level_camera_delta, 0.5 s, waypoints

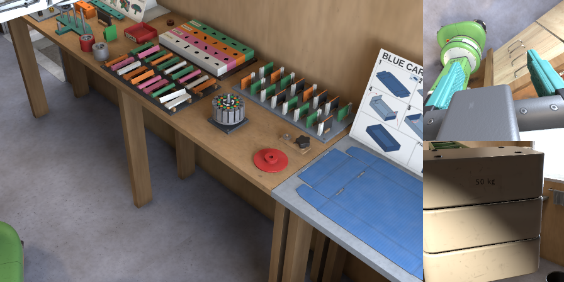R -560 729 964, 0 100 0, 25 0 -97, 94. Base. Camera 1161, -1 65 76, 100 1 0

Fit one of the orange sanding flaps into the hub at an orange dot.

R500500500 B568404550
